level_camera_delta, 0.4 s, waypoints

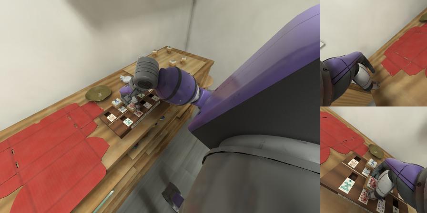R -126 370 315, 1 100 -1, -79 2 62, 46, tips 14 16 124, 23 76 125, 6 77 125, -10 43 56. L -577 276 -82, 0 100 0, 65 0 -76, 17, tips 15 -24 124, 16 -69 126, 7 -43 74, -10 -40 66. Base. Head -51 50. Camera 1229, 0 77 64, 100 0 0

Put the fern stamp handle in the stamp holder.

R505456546500500500501t500500500i500500500m500499500r500497509 L500500500500500500501t500500500i500501500m500500500r500500500 B500500500 E500500
